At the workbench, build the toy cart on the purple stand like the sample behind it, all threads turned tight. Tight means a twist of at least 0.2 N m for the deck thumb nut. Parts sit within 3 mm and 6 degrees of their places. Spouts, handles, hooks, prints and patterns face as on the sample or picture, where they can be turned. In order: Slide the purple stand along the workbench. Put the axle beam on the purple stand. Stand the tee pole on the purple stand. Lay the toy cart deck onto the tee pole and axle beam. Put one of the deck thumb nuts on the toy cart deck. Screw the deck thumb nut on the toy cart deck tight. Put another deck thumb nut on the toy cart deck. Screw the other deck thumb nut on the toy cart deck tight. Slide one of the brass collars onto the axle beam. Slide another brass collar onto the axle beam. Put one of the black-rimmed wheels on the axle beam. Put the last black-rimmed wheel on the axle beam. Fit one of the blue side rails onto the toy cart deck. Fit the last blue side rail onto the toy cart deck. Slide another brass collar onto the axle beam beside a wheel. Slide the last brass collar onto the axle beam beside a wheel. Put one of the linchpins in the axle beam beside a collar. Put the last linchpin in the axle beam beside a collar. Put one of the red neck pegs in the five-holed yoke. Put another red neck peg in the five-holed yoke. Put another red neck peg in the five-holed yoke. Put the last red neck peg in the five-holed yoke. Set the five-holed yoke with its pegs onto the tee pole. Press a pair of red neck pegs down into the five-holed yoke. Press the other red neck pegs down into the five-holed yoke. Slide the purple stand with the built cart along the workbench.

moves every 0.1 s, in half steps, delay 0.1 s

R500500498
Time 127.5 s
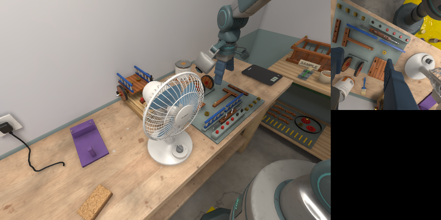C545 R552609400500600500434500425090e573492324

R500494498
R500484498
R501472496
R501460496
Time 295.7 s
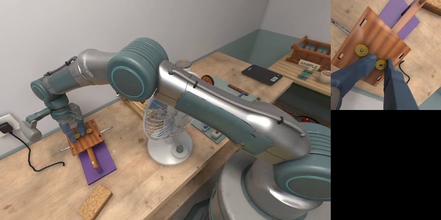C545 R395644353493599489448487416025e483548328

R498502508502570498500
R498502510502598500500
R497502512502616500500
R501502515500622500500
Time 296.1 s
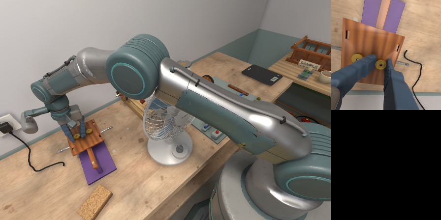C545 R394644355489599495412488455025e484546328

R503502515500622500500
R507502514502622500500
R509502512502622500500
R512502511502622500500
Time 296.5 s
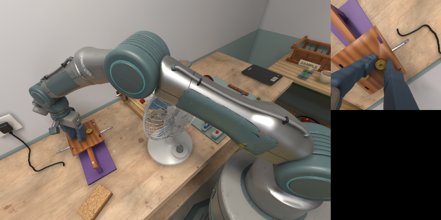C545 R394644358489599504408488538024e484544326

R514500509502620500500
R515500507500620500500
R515500506500610500500
R512500503500590498500
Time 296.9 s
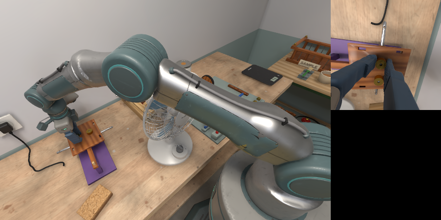C545 R396644360496599511468488594024e483545324

R508500500502558498500
R504502501502528500500
hold
hold
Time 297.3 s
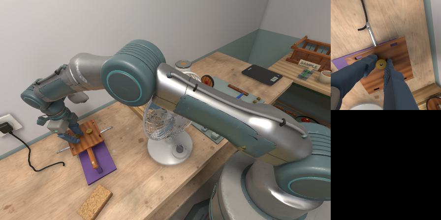C545 R398644360500599512503488599023e482548324

R498498502500472500510
R493496503500442500509
R490492500500412502500
R488490497500392502500
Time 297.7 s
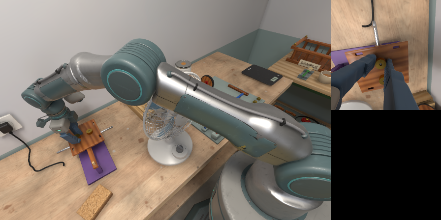C545 R397643360498599512478488597033e482547324

R489492493500380502500
R490496490500378500500
R493498486500380502500
R497498485500380502500
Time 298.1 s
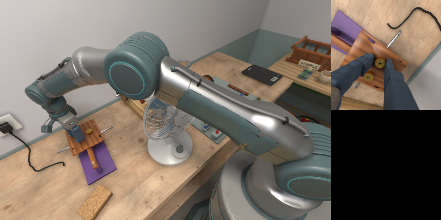C545 R394642358490599506413488548032e484544325

R501500486498380502500
R504502484498378500500
R506508483498378500500
R510510484500382502500
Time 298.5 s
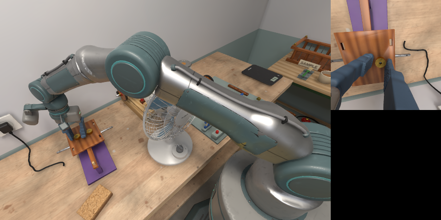C545 R394642355489599496407488465032e484545327

R512510491498402502500
R513506497498426500500
R508504500500458500500
R507504504500484500500
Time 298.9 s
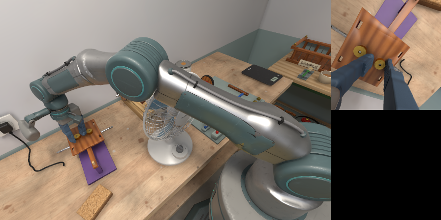C545 R395644353493599490446488417031e483548328

hold
hold
hold
R503502505500500500489
hold
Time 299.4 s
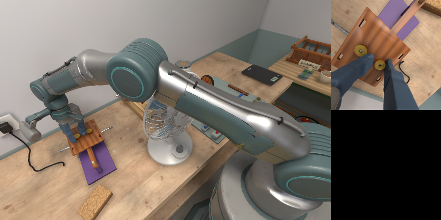C545 R396644353494599489448488415031e483549328

hold
hold
R502502502502516500500
R499502504502540500494
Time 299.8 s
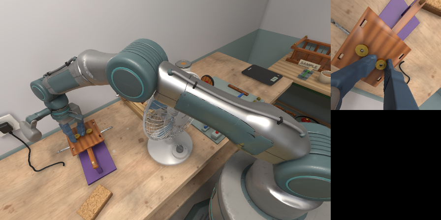C545 R396644353494599489449488415024e483549328

R498502508502570500500
R496502509500598500500
R497500512500616500500
R499500514502620500500
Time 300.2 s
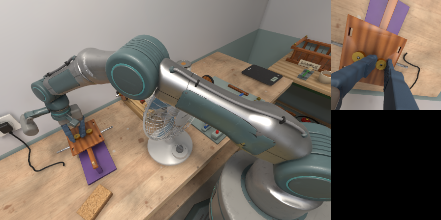C545 R395644355490599493417488446023e484546328

R503500515502620500500
R505500513502620500500
R509500514502620500500
R511500513502620500500
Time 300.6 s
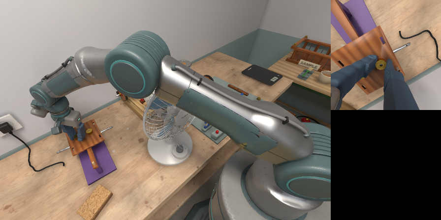C545 R394644357488599503405488528023e484544326

R514500509500622500500
R515500507500622500500
R515500506500608498500
R514500503500588498500
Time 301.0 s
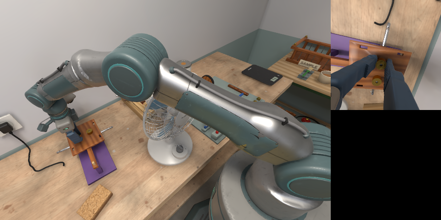C545 R396644359494599511459488590023e483545324

R510500502502558500500
R506500501502528500500
hold
hold
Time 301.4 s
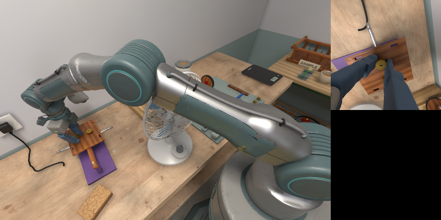C545 R397644360500599512502488599023e482548324

R500498502500474500510
R496496501500444500509
R492492500500412500500
R490488498500390502500
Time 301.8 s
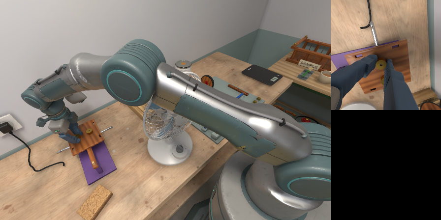C545 R397644360499599512492488599023e482547324

R489492493500380502500
R490496490500378502500
R493498486500378500500
R495498485500380500500
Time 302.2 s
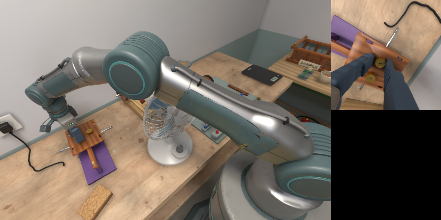C545 R394642359490599507419488557032e484544325

R500500484498380500500
R504504484498380502500
R507508485498378502500
R509510486498382502500
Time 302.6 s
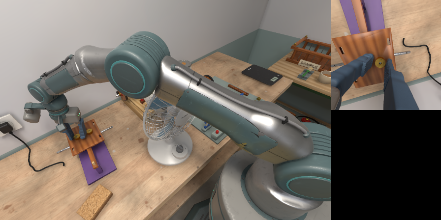C545 R394642355489599498404488476032e484545327

R510510490498400500500
R513506497500426500500
R510504500500458500500
hold
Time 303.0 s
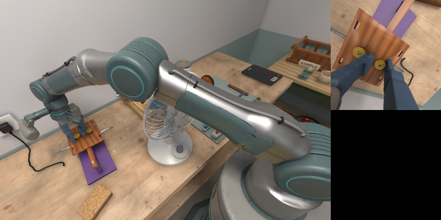C545 R395644353493599490442488419031e483548328

hold
hold
R503502505500500502489
hold
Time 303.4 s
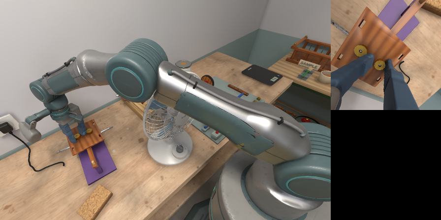C545 R396644353494599490448488415031e483549328

hold
hold
R502500502500516500500
R499500504500540500495
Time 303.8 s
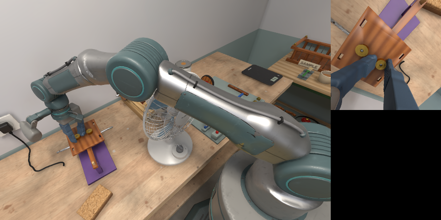C545 R396644353493599489449487415024e483548328

R499502506500570500500
R498502510502598498500
R497502512502614498500
R499500514502620500500
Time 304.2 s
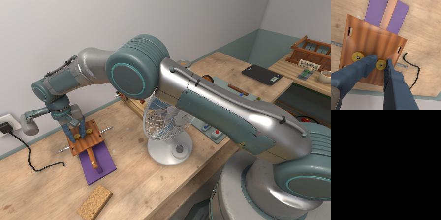C545 R395644354490599493417488446023e484546328

R503500515502620500500
R505500513502620500500
R509500512502620500500
R511500513500620500500
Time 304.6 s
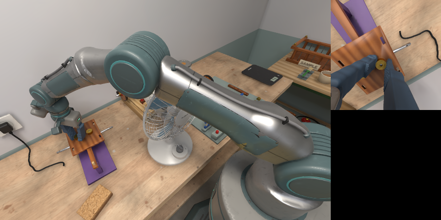C545 R394644357488599503405488528023e484544326

R514500509500622500500
R515500507502622500500
R515500506502610498500
R514500503500588498500
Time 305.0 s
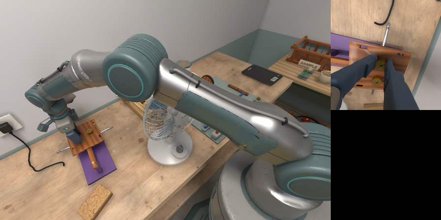C545 R396644359495599511459488590023e483545324

R510500502500558500500
R506500501500528500500
hold
R504500501
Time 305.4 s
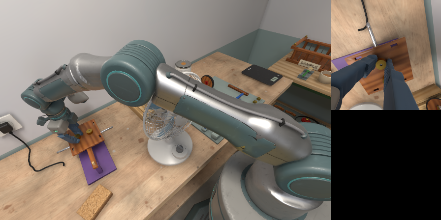C545 R397644360500599512503488599023e482548324

hold
hold
R500498502500472500510
R496496501500442500509
R492492500500412502500
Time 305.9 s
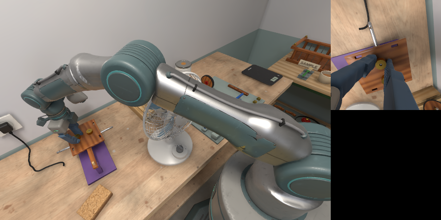C545 R397644360500599512497488599025e482548324

R489490495500392502500
R489492493500382502500
R490496490500380500500
R495498487500378500500
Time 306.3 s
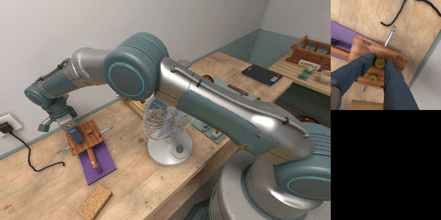C545 R395642359491599508426488566032e484544325

R495498485500378502500
R500502484498380502500
R504504484498380502500
R508508483498380500500
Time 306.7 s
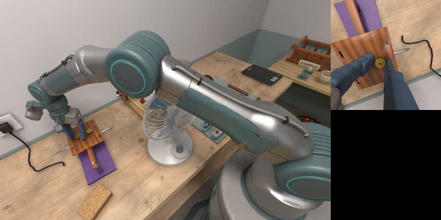C545 R394642356488599499402488487032e485544326

R511508488500382500500
R512508492498400500500
R513508497498424502500
R508504500500458502500
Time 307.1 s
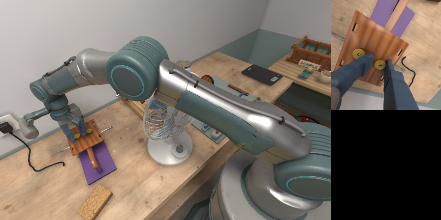C545 R395644353493599491438488422031e484547328

R508504502500484500500
hold
hold
hold
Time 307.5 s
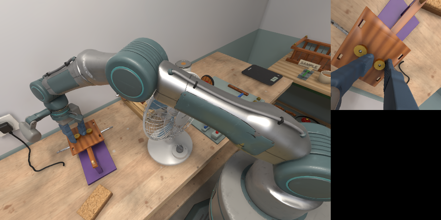C545 R396644353494599489449488415031e483548328

R505502505500500500489
hold
hold
R503502503
hold
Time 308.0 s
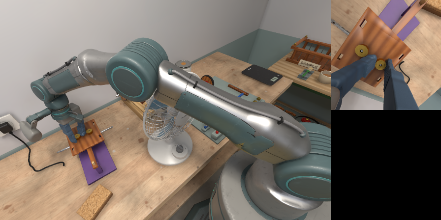C545 R396644353494599489449487415025e483548328

hold
R501502504502516500494
R499502506502540500500
R498502508502572500500
R497502512500600500500
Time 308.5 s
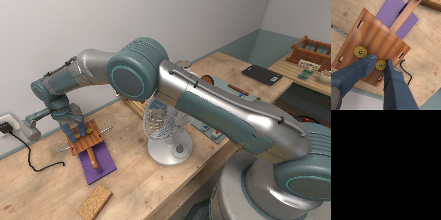C545 R395644354492599490439488422024e484548328

R497502514500616500500
R501502515500622500500
R503502515502622500500
R507502516502622498500
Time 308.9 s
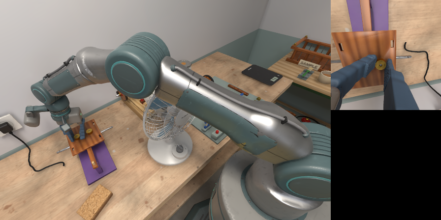C545 R394644356488599498402488485024e484545327

R511502515502622498500
R513502513502624500500
R514502509502624500500
R515502507500622500500
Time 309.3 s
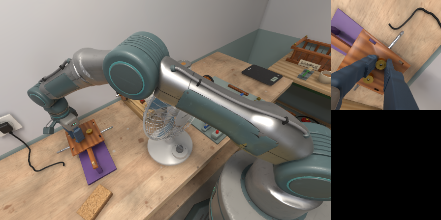C545 R395644358490599508424488564023e484544325

R515502506500610500500
R514502503500590498500
R510502502500560498500
R506502501502528500500
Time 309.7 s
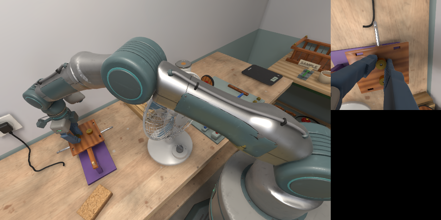C545 R397644360498599512490488599023e482547324

R504502501502508500500
hold
hold
R500500502502474500510
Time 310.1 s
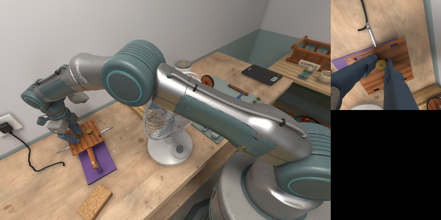C545 R398644360500599512503488599023e482548324

R497496503504444501509
R492492500504412501500
R489490495504392501500
R488494491502382502500
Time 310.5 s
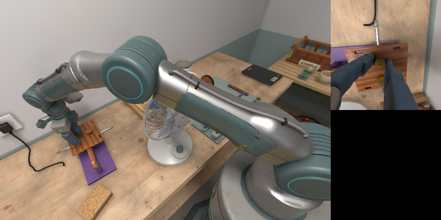C545 R397643360496599513469486594032e483545324

R490494490502380502500
R494498488500378502500
R497500485500378502500
R500502484498380502500
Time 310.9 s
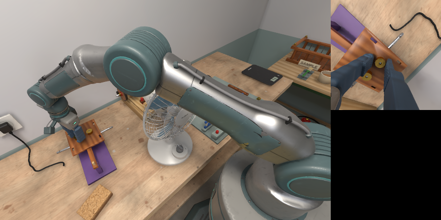C545 R394642358486599507409485538032e485542325

R502502482498380502500
R506506485498378500500
R511510488498382500500
R512510491498400502500
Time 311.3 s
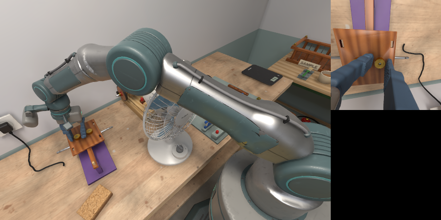C545 R394643355486599494411485456032e485544327

R513506495500424502500
R510504500500458500500
R505504505500484500500
hold
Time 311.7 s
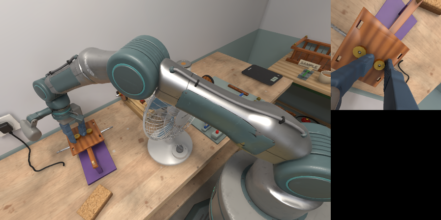C545 R396644352492599487448485416031e484548329

R505504505
hold
hold
R505504503500500500469
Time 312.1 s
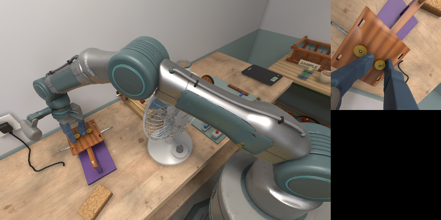C545 R396644353492599487448484416031e484548329

hold
hold
hold
R503504503500504500500
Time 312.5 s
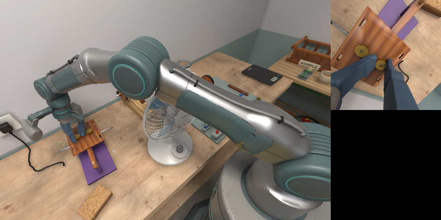C545 R396644353492599486449484416024e484548329

R501504504500526500500
R499504506502554500500
R498504510502586498500
R497504512500606498500
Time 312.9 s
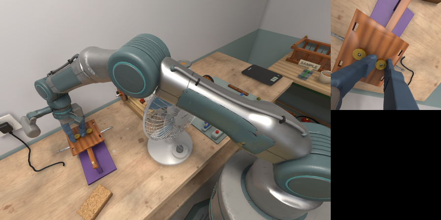C545 R395644354489599489430484431024e484547329

R499504514500618500500
R501504515502620500500
R505504515502620500500
R507504514502614500500
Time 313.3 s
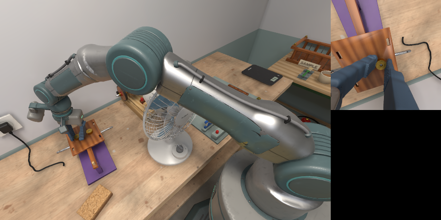C545 R394644356484599499401484494023e486542327

R508504512502586500500
R506504508502554500500
R507504506500538500500
R507504506500534500500
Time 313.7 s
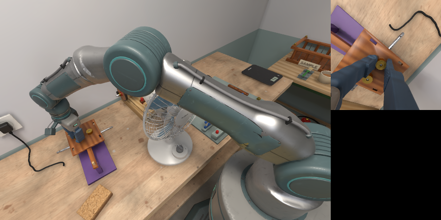C545 R394644358487599508417484554023e485542325

R507504504502522500500
hold
hold
hold
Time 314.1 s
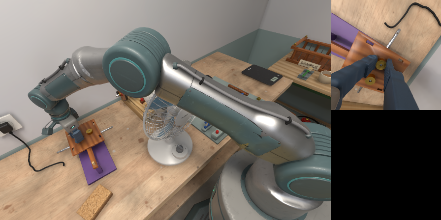C545 R395644358488599510424484564023e485542324

R505504503500516500500
R507504504500532500500
R509504504500540500500
R509504504500538498500
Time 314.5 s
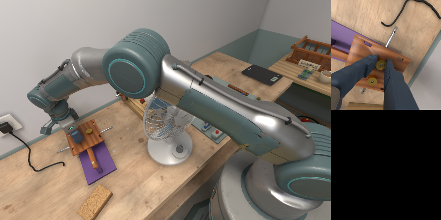C545 R395644359489599511431484571023e485542324

R507504504500526498500
hold
hold
hold
